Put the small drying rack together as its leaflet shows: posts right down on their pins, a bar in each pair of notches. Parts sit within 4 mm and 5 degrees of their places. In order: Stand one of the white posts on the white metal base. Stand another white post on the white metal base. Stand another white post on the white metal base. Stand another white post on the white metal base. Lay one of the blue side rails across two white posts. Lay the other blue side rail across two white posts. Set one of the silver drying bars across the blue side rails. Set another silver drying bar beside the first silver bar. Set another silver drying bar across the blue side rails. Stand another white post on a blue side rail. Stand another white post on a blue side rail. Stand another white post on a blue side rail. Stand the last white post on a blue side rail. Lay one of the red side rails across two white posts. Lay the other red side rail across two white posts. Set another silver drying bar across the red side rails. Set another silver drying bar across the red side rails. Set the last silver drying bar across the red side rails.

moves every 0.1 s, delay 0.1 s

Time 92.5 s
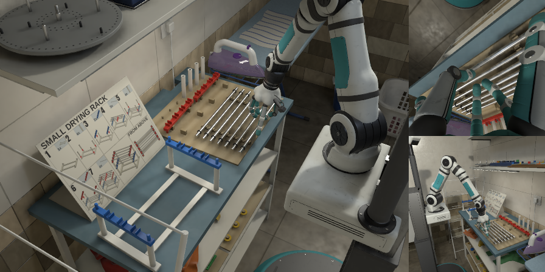C541 R549744557485599508414483548020t500482646i613463629m511515647r489514647l387463629e580599499

R500513500501501501500
R500517500
R501517500
R501514499
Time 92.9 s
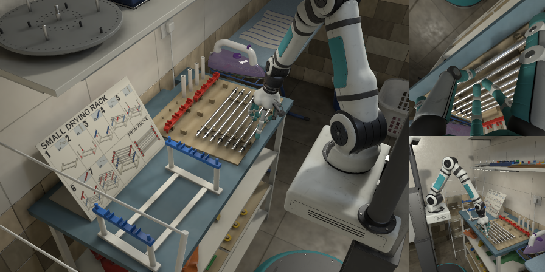C541 R549751557485598509414482548020t500482646i613463629m511515647r489514647l387463629e578602504

R501510499t500501500m499498500r502498500
R500506499t500505500m497496500r503495500
R500502500m497495500r503495500
Rt500505500m497495499r504495499
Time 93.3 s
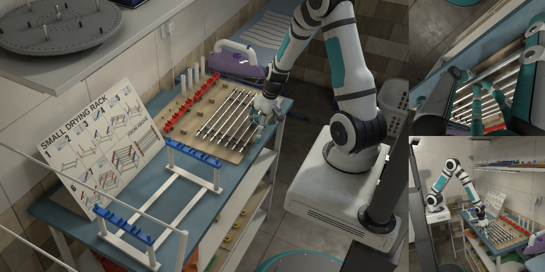C541 R548755557485598509414482548015t500484647i613463629m509513647r491512647l387463629e577604506

Rt500499500m496495499r501499499
Rt500503498i499500501m498497498r503496498
R501500499t500511493i496501503m495493494r506491494l502501502
Rt500519489i494502505m492488491r509487491l505502505
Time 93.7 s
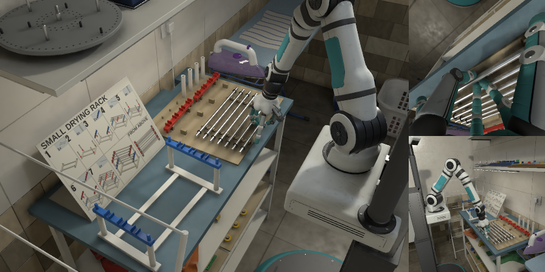C541 R548755557485598509414482548010t500485647i613463629m507510647r493510647l387463629e577604506

Rt500520488i494502505m491487490r510486489l507503506
Ri494502505r509486490l507502506
Ri494502505r509485490l506502505
Rt500517489i494502505m492486491l506502505
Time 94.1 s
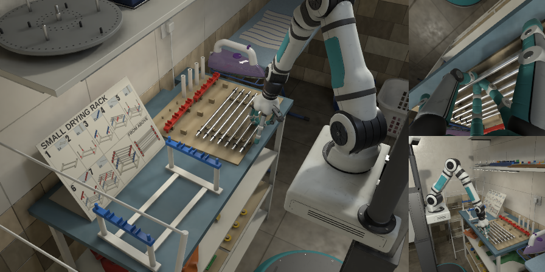C541 R549755557485598509414482548008t500488646i606466635m507510646r494510646l394466635e577604506

R500499498i494502504
Ri494502504
Ri494502504
Ri493502504r508485489l501500501
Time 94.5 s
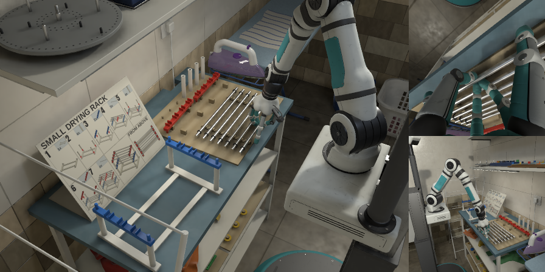C541 R548755557485598509414482548008t500488646i599468640m507509646r494510647l399467640e577604506

hold
R501496499
R501489499i497501501
R497481496
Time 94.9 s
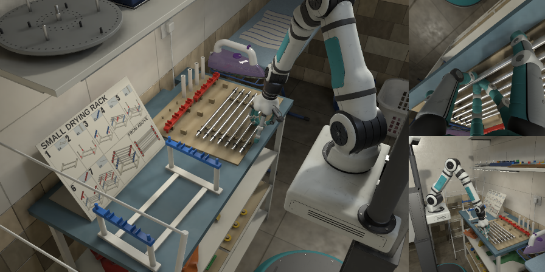C541 R548754557485598509414482548007t500487646i593470644m506509646r494509646l401468641e577603505

R489474488499500500500i497501501
R481470479498500499500
R474468473
R470467470498501499500
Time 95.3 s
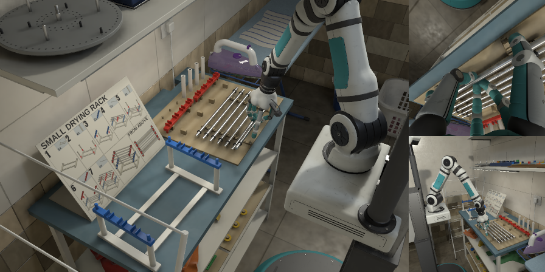C541 R542743551485599508414484549007t500487646i590471645m506509646r494509646l402468641e578596492

R469468469m493486491r507485490
R469469469498500499500
R468470468497500499500
R468471468
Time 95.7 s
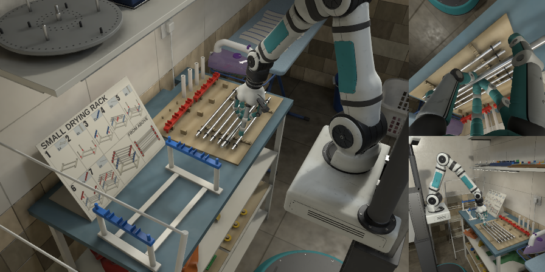C541 R528729537488599506414486550007t500487646i590471645m506509646r494509646l402468641e578591479

R468472467498501500500
R467473467498501499500
R466474467498501499500
R466475466498500499500
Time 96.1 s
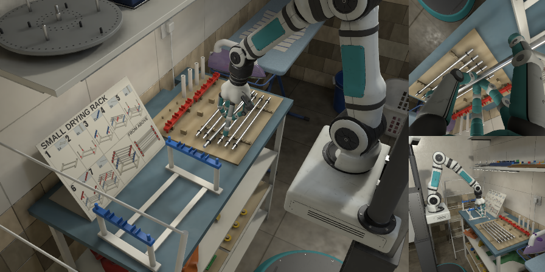C541 R513717522489599504415489551007t500487646i590471645m506509646r494509646l402468641e580589470

R466476466498500499500
R466478465498501499500r506484490
R466480464498501499500
R465484464498500499500
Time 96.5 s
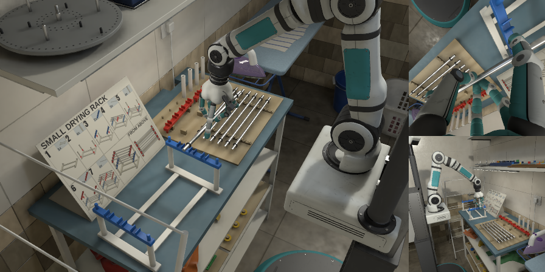C541 R498707507492600502415492553007t500487646i590471645m506509646r493509646l402468641e578588466

R464489463498500499500
R463495462498501499500
R463501462499501498500
R464506463
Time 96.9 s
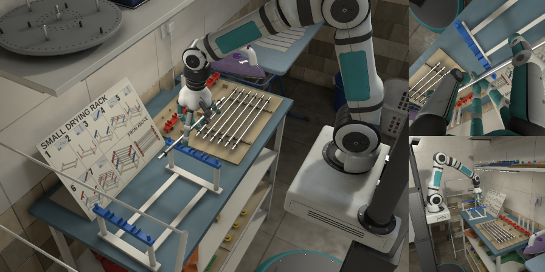C541 R481703490494600501416495554007t500487646i590471645m506509646r493509646l402468641e568591464

R465511463499500499500
R466515464499501499500
R466518465499501499500t500518488m494486491
R468519466499500499500
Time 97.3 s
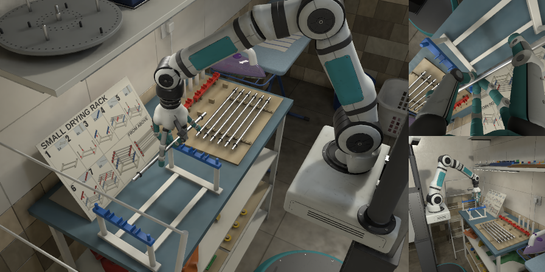C541 R465709474498600501416498555007t500487646i590471645m506509646r493509646l402468641e553598461

R470520468499500499500
R475518474499501499500
R482516481
R490511489500500500500
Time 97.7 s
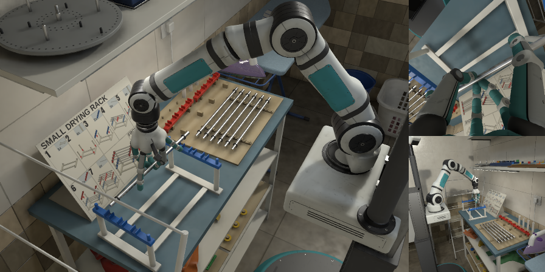C541 R452718461500600500417500556007t500487646i590471645m506509646r493509646l402468641e541606458

hold
R501499500
hold
hold
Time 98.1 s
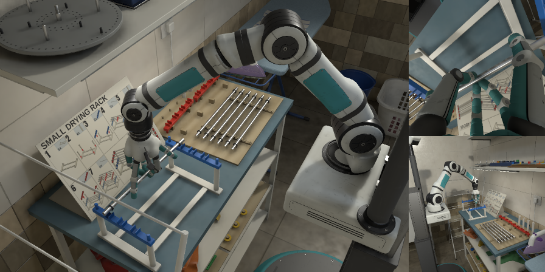C541 R451720459501600500417500555007t500487646i590471645m506509646r493509646l402468641e539607457

Rm495486491r506484490
hold
R502499502
hold
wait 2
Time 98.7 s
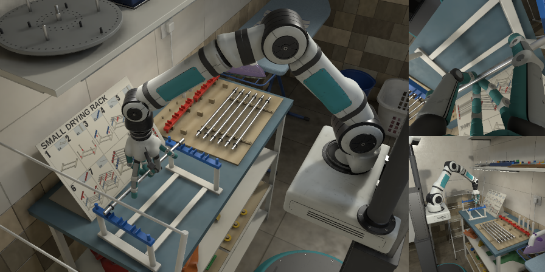C541 R451720459500600500417500555007t500487646i590471645m506509646r493509646l402468641e539607457

R501500501
R501502502
R502504502
R502505501
R501506501
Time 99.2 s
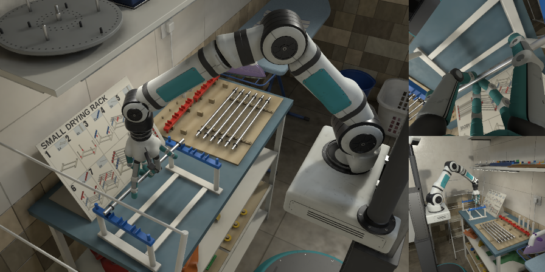C541 R451722460500600500417500555007t500487646i590471645m506509646r493509646l402468641e539608458

R501507501
R502507500
R502506500t500519488m496486492r505484490
hold
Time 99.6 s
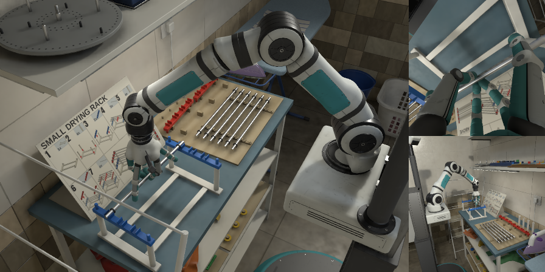C541 R451726460501600500417501555007t500487646i590471645m507509646r493509646l402468641e537609458

hold
hold
hold
Rt500515491m496490494r505488493
Rt500505497m499496498r501496498l499500500
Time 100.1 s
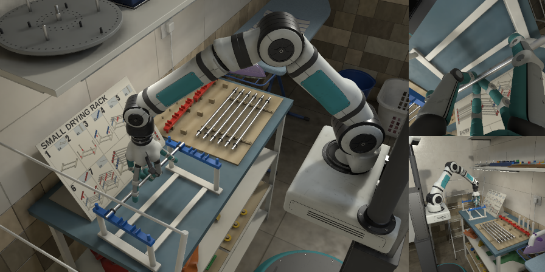C541 R451726460500600500417500555008t500487646i590471645m507509646r493509646l402468641e537609458

Rt500499500m501500500r499500500
R502499500r499500500
Rm501501500r499501500
Rt500500499l501500501
Rt500497499m502502499r498502499
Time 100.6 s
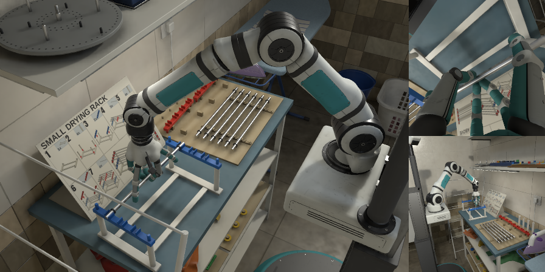C541 R451726460500600500417500555012t500485646i590471645m508511646r492511647l401468641e537609458

R501498501m502503499r498502499l501500501
R501492501t500497500m503503499r498503499
R504485503t500499500m501501500r499501500
R514483515500499501500t500500501i511497494m501501501r499502501l493498495
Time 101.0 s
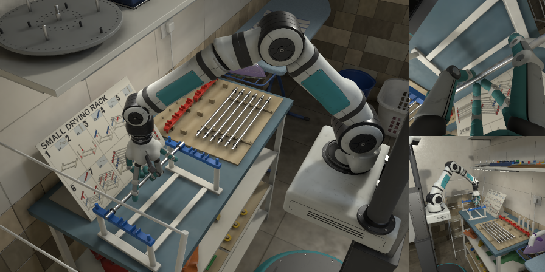C541 R451723460500600500417500555018t500482646i590471645m510513645r490513646l402468642e539608458

R524486528500499502500i513496492m501501501l494498496
R531489536i517495490l489497492
R534492539500499502500i514495490l494498495
R534495540i510496492l495499496
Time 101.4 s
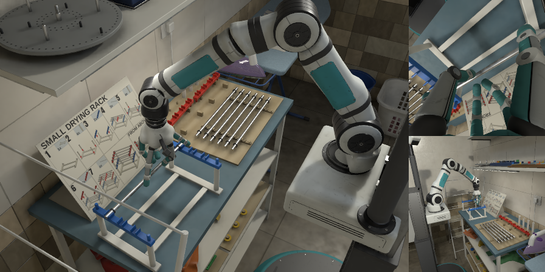C541 R463718475497600500416498554019t500482647i607465634m511514646r490514647l394466635e550600463

R535496541500499501500i505498495l496499497
R535497541500499502500i504499496
R536499540i504499496l496499496
R536501539501500501500l496498496
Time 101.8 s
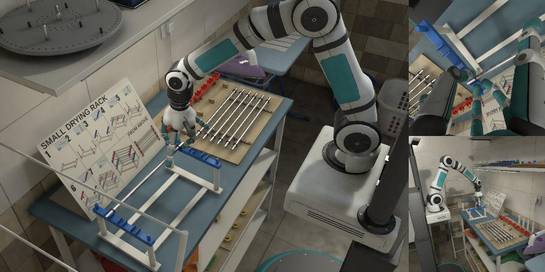C541 R478717492495600499415496553019t500482647i609465633m511514646r490514647l391465633e560595468

R535502539501499501500
R536504539501499501500
R536506539502500502500
R536508538502500502500l499500499
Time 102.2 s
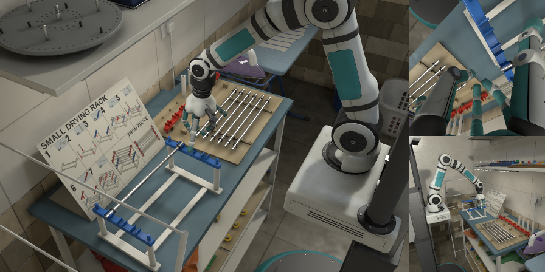C541 R493720510492600500415493552019t500482647i609465633m511514646r490514647l388463630e568592472

R536509538501499501500
R536511538501499501500
R537512537502499501500
R536513536503500501500
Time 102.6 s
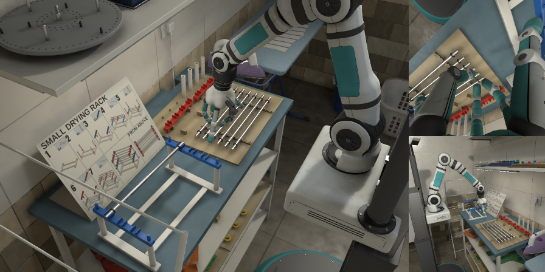C541 R509724526490599501414490551019t500482647i609465633m511514646r490514647l387463629e572592477

R536514536502500501500
R535515536502499501500
R535517536503499501500
R535518535503500501500
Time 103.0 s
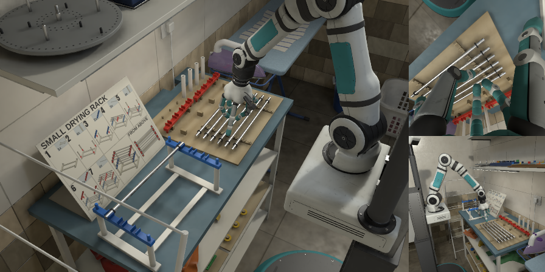C541 R524732542487599504414487549019t500482647i609465633m511514646r490514647l387463629e574594486

R535518535503500501500
R532519533502499501500
R529519529502499501500
R522517522502500501500
